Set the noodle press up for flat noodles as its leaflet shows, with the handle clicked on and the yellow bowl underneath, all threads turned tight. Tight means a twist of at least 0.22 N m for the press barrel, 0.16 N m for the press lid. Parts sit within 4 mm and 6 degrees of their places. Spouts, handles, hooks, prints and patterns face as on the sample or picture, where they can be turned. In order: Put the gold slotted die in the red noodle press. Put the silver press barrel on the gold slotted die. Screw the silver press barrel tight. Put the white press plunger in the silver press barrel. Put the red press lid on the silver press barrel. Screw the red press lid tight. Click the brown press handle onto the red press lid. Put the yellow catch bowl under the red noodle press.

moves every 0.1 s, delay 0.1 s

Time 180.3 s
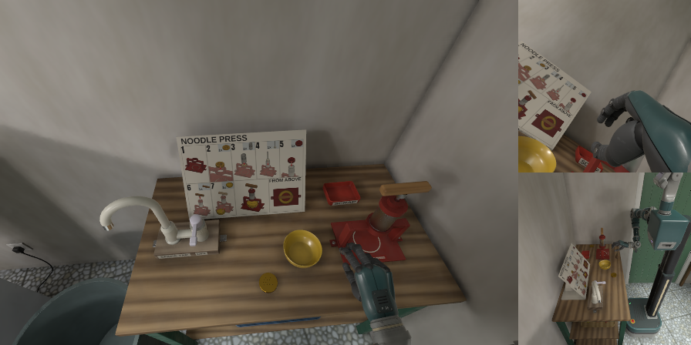C548 R555647304490558581489418557030t515524625i524568626m506570626r490540566l478539560e621581254

R466542508480498498500t501509498i499494499m500497499r500500499l501500499e484521524
R471540509481499499500t500502500i500499500m500498500r500499500l501500500
R479533508485500499500t500505499i500497499m500496499r500500499
R488524506490500499500t499498501i500502500m500499500r500500501
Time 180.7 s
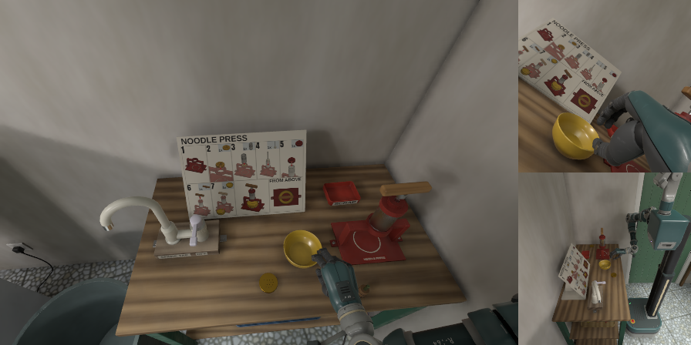C548 R542664307490577563487436576022t516528624i524565625m506567625r490540566l479539559e614591262

R495512503495499499500
hold
R499500499499500500500t500499500
hold
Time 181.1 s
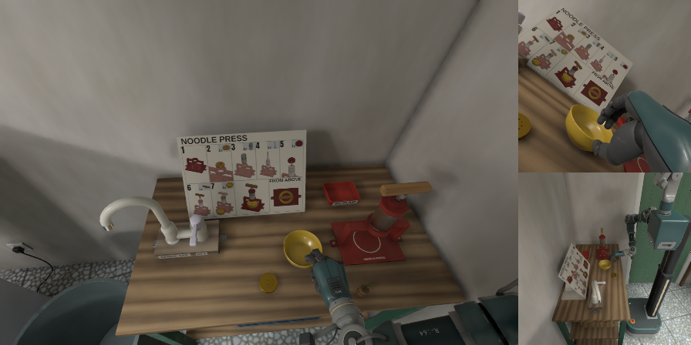C548 R540669308490581558486441580024t515527624i523566625m506566625r490540566l479539560e612593265

hold
hold
R499507502
R499516504
R499522506
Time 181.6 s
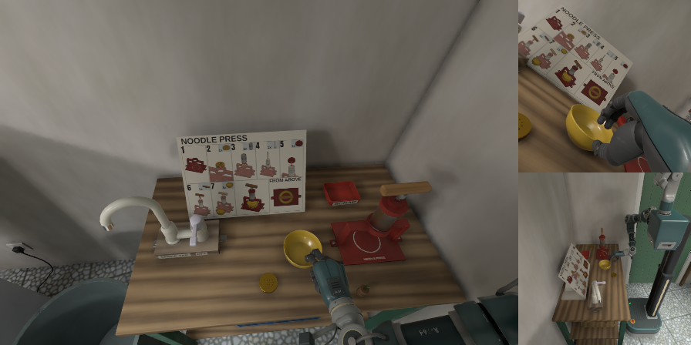C548 R540670309490581557486442580024t515527624i523566625m506566625r490540566l479539560e612594265

R500522506t500503500i500498500m500498500
R499519505t500505500i500496500m500495500e492509507
R499514504
Rt500504500i500496500m500495500
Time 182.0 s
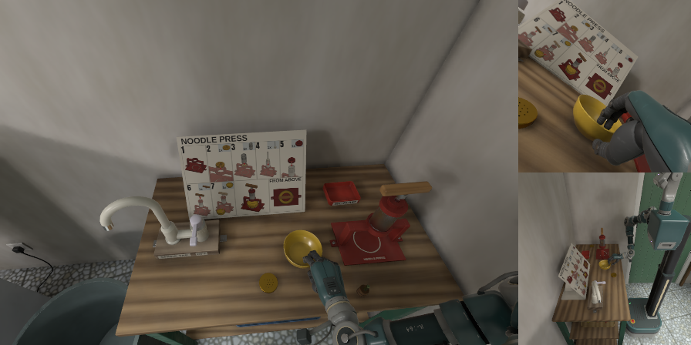C548 R541679311490581557486442580020t515529624i523564625m506564625r490540566l479539560e608598267

R500502500500501500500t500504500i500496500m500495500
Rt500504500i500496500m500495500
R499500499500500499500t500504500i500496500m500495500
R499500499500499499500t500504500i500496500m500495500
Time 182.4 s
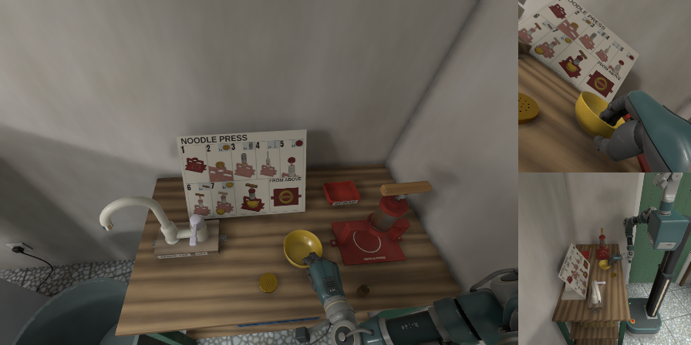C548 R541680312490581558487442580009t515534624i523559625m506558625r490540566l479539560e607599268

Rt500504500i500496500m500495500
Rt500499500i500495500m500500499
R499499499i500495500
Rt500504499i500499500m500496499
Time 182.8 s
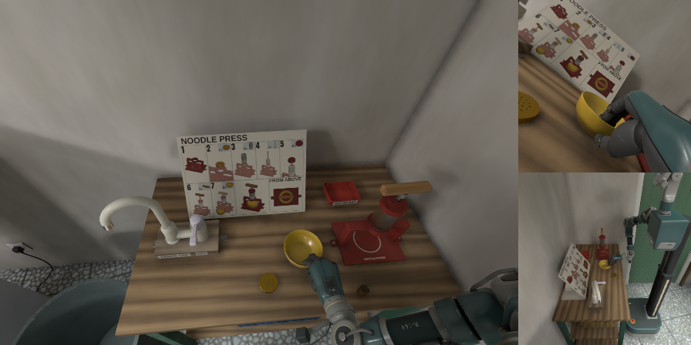C548 R541680312490581557486442580004t515536625i524555626m507555626r490540566l479539560e607599268

Rt501512497i499499499m499494499r500500498l500500499
Rt501514496i499498498m499493498r500500497l500500497
Rt501512496i499496498r500500497
Ri499495498m500493497r500500497l501500497
